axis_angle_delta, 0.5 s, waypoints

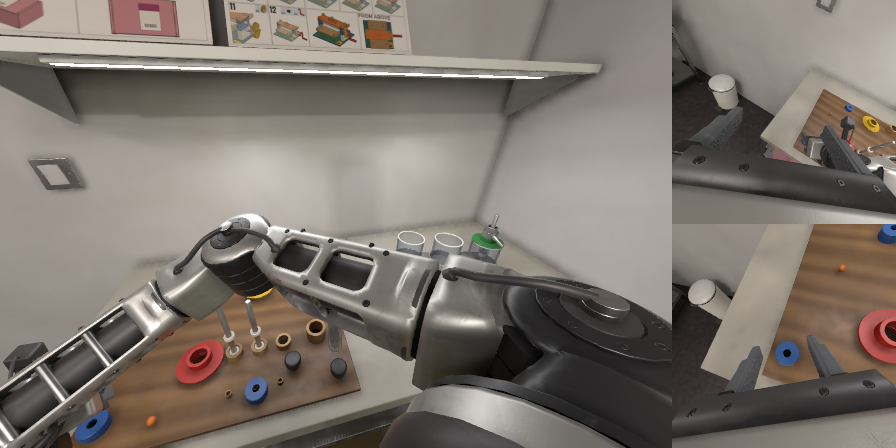R 524 86 935, 63 -7 -77, -10 -99 0, 62. L 450 247 1169, 82 -17 -54, -20 -98 1, 110. Base. Head -48 29. Camera 101 -67 1370, 59 -65 -48, -74 -67 0

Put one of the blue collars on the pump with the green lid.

right position: 0.3 0.1 -4.9; rotation: 0.11 -0.16 0.98 1.8
left position: 0.0 0.0 0.0
base: 0.0 0.0 0.0
